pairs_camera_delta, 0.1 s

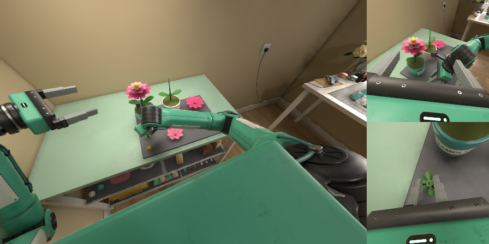R -196 40 638, -37 28 88, 66 -59 46, 22. L -305 -66 367, 59 -41 69, 75 59 -29, 110. Camera 1399, 0 -61 -79

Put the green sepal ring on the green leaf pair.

R: position x=-2 y=+8 z=+13 | L: position x=+0 y=+0 z=+0 rotation rx=+0.0 ry=+0.0 rz=+0.0
